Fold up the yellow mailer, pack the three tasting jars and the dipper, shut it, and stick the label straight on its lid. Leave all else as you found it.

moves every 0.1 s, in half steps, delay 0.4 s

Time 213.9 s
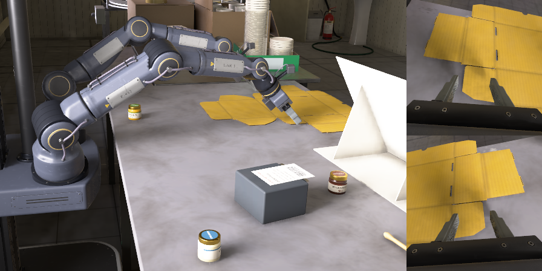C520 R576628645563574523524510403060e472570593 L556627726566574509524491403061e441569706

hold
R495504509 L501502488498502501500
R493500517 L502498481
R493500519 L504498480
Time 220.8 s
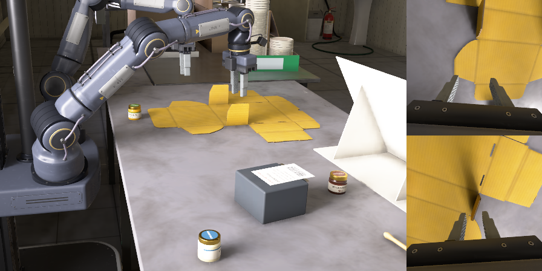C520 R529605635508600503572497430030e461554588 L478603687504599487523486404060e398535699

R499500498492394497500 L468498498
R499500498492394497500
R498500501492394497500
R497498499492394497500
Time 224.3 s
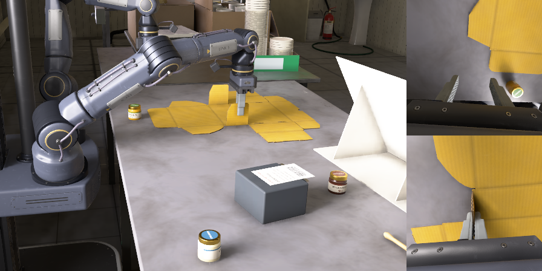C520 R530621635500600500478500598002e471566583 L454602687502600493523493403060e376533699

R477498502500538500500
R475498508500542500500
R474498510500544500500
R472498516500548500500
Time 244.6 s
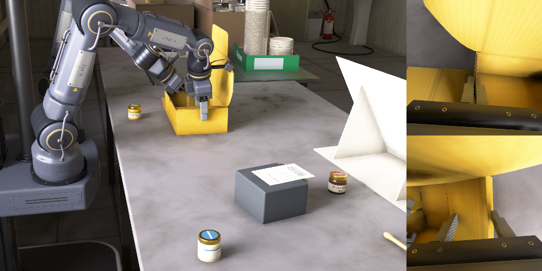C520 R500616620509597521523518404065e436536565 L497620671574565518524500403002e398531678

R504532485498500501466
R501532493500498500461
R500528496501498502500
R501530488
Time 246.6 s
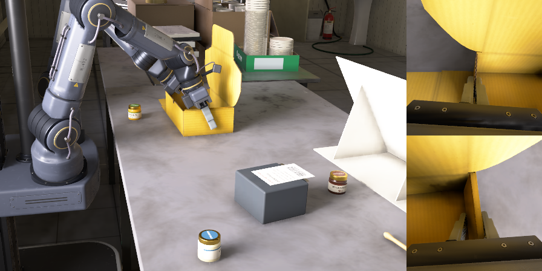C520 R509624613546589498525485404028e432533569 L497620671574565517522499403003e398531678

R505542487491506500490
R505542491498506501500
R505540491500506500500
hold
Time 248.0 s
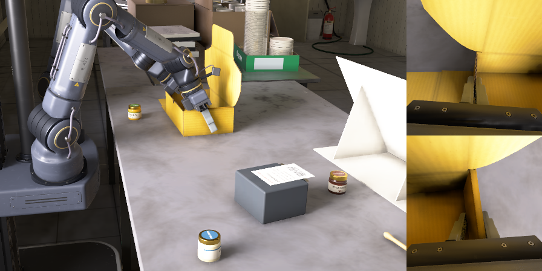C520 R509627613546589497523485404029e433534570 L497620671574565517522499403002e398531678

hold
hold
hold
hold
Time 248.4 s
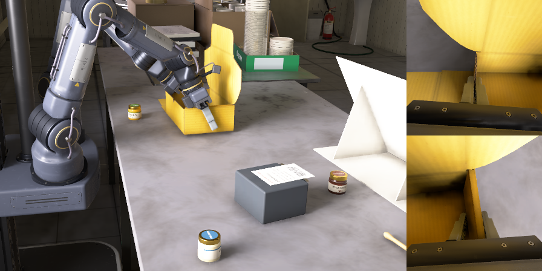C520 R509625613546589496524483404028e432534570 L497620671574565516523498403002e398531679

hold
hold
R505512491495500494500
R505524491492500493505
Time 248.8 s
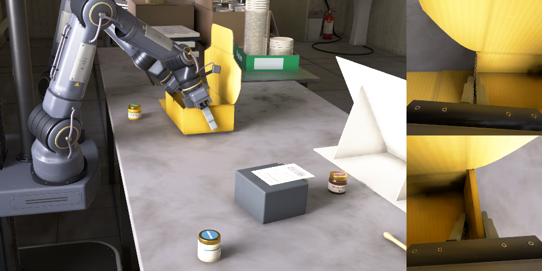C520 R509625613546589496523483404027e432534570 L497620671574565516523498403003e398531679

R505532491488502493500
R506536488483504493507
R506538488
hold
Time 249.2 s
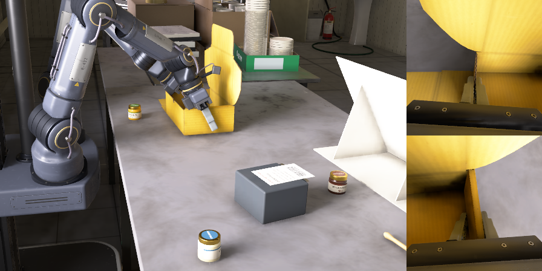C520 R509626613546589497525484404027e433534570 L497620670574565517523500403003e398531678

R504540494496508495500
R503540496503508496500
R504538498503508496500
hold
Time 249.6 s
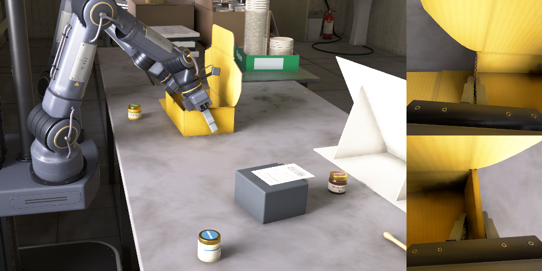C520 R509627612547588495526481405028e433534571 L497620671574565517522499403002e399530678

hold
R515526499502500490510
R521518501505500491506
R521504503507500492500
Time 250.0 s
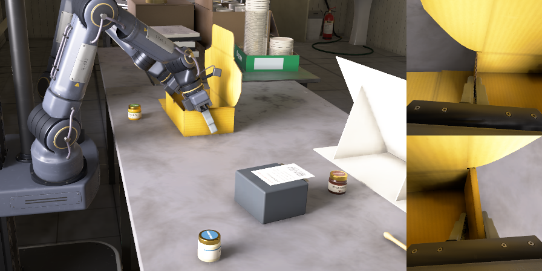C520 R509627613544590496525484404027e434534570 L497620671574565517522500403002e398531678

R518494505511500495500
R511492504511500495500
R508492503509502496462
R503494501505502497500
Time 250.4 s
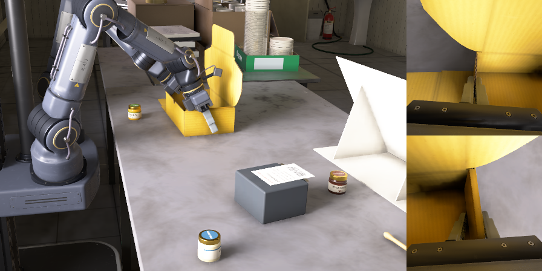C520 R510627613544590499525487404037e434534569 L497621671574565517523499403003e398531678

R502496504504500498500
hold
hold
hold
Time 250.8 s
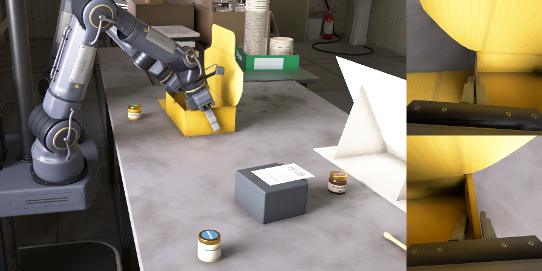C520 R511625614545589505525493403015e433534567 L497621671574565517523499403002e398531679

R507506501494500496497
R512510501494496496500
R513516498491498495497
R510522497
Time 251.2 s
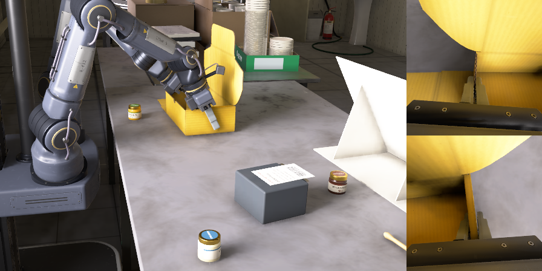C520 R511625614544589509527496404011e433534566 L497621671574565517523499403002e398531678

R508530494488506494500
R508538494487506495500
R508542494485506496505
R508544494487506495505
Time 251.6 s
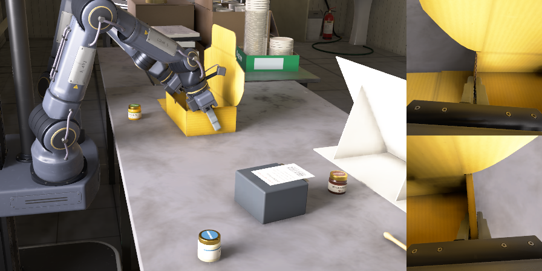C520 R512626614544589511532496405010e434534565 L497621671574565518524500403002e398531678

R507542497493506499505
R506542499500506500500
R505542502502506499500
R505540502504504498500
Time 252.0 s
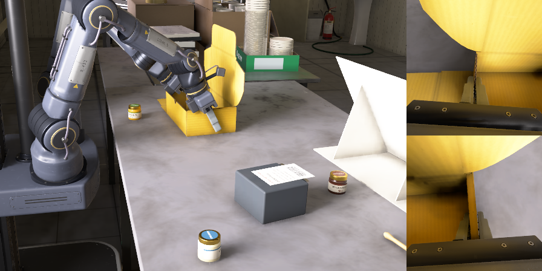C520 R512626614545589509532493405013e434535566 L497621671574565518524500403002e399531678

hold
hold
R509538500499502494505
R510536502498502492510
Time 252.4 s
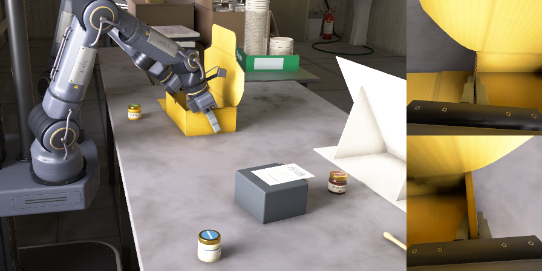C520 R512627614542590511530497405012e435535565 L497621671574565518524500403002e399531678

R514532498492500488500
R520528495483498484515
R523530493480498481500
R523532493481500480500
R520534495485502483500
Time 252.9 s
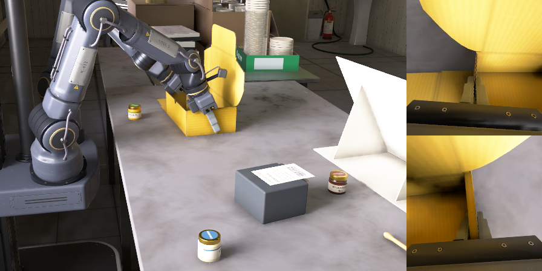C520 R512627614542590511530497405012e435535566 L497621671574565518524500403002e399531678

R517534494488502488500
R514536498496504491500
R515536499502506495500
R513536500504506494500
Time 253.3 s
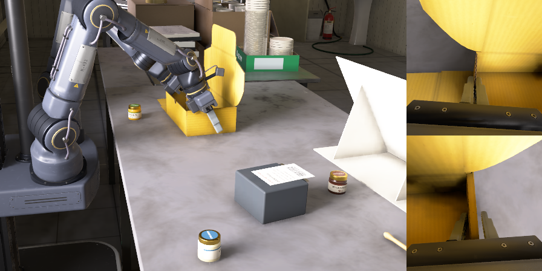C520 R513627613549587501532484407028e434534570 L497621671574565518524500403002e399531678

hold
hold
R515520504508504498495 L502504499500500500520
R514504511518504505473 L501498502
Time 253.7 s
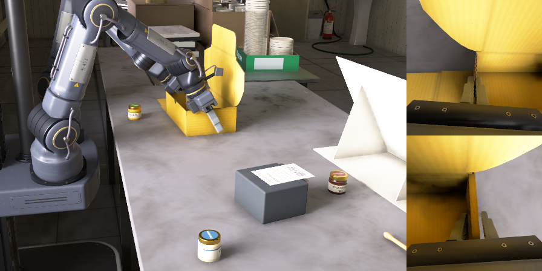C520 R513627613548588502533484407027e434534569 L497621671574565518524500403002e399531678

R515496513520504504500 L501492502
R507494510517502503500 L500484500500500500500
R500496504512502501500 L496474502500496509500
L489470501496494520500
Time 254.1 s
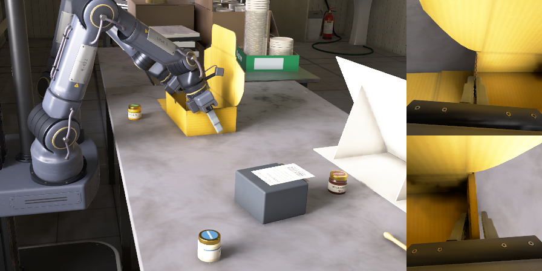C520 R513627614545589506533490406027e435535567 L497621671574565518524500403002e398531678

L482468500493494528500
R498498501 L478464500494492534500
L477458498492492539500
L476456496491492542500
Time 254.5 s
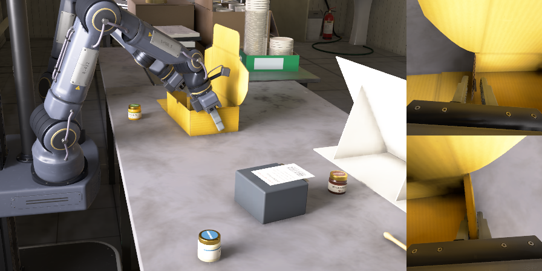C520 R514626616543589514532500405009e435535565 L497617672570569519525500403022e395530682

L471460505486494540500
L467486538472500529500
L463510576458506518500
L462522596451508513500
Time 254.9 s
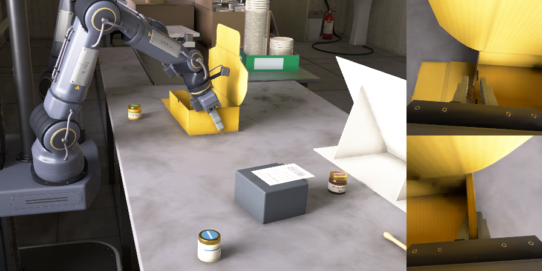C520 R514626616543589514531500405009e435535565 L493609672550585518531502405022e395531686

L464520595448510512500
L464518595448510512500
L464516595448510512500
L463514593448510512500
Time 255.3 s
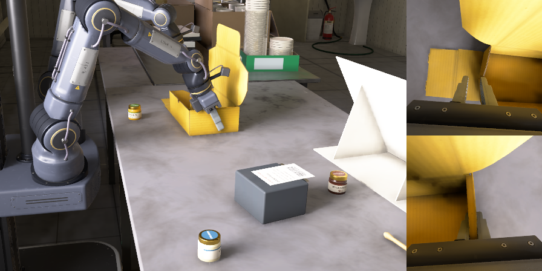C520 R514626616543589514531500405009e435535565 L486607682533594497530487406022e391532695

L466512585452510510500
L477508553470506506500
L493502517
hold
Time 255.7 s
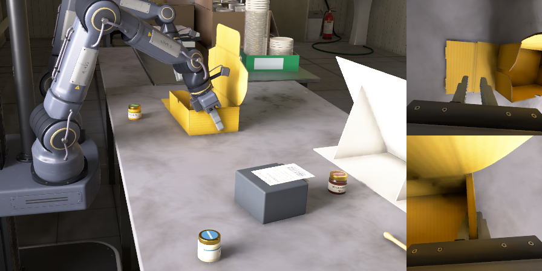C520 R514626616543589514531500405009e435535565 L479610701524589460527455415022e395536703

L498500496
L501508502497500499478
R499500498505500502500 L507530519487502495500
R499500498511500504500 L513554531477504493500
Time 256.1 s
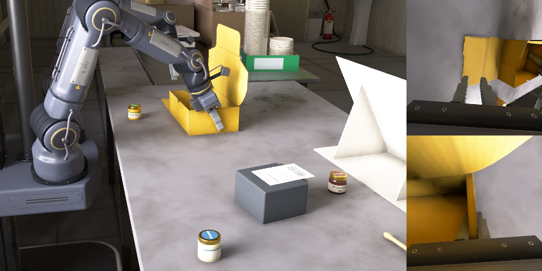C520 R514626616543589514531500405009e435535565 L475611711519581444525441424022e399539707

R499500498513500505500 L509566522480502494500
R498498496513500505500 L505564502487500495500
R498498496510500502500 L506542475
L510522457
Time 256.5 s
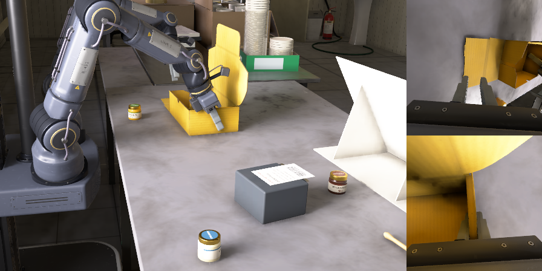C520 R514626616542589516531502405009e435535564 L476616713520577439524436427022e404543712

L513504449
L514496451
R497498499497500499500 L512478456503496496500
R498500501490500498500 L510460457503494492500
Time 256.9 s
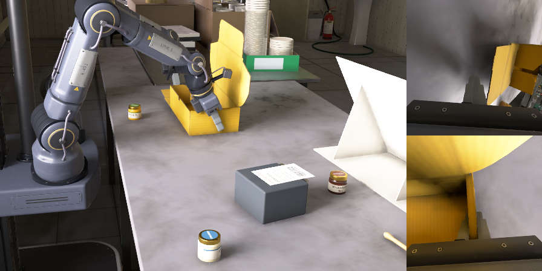C520 R515626615540589522531510406009e436536561 L478627712521571432521429433000e408547714

R495506504487498495500 L510442457502492490500
R495510509489498496500 L513434454500492491500
R495512507 L515434448497490490500
L517444443495492489530
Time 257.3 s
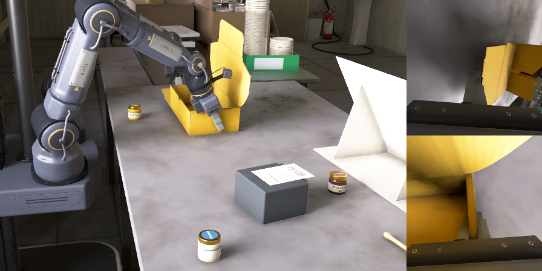C520 R515626615541589520531507405009e435536562 L481625703524571434522430432000e405543711

L520458431486494489500
L522478425480498490540
L516500446480500492540
R496512502500500500500 L510514462484500494540
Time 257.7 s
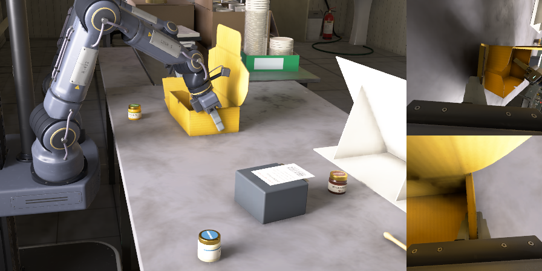C520 R515626615543589514532500405009e436535565 L484612695532569436522428434000e398538706

L510518457492500497540
L515512448497500499540
L516506441
L516502441502500499500
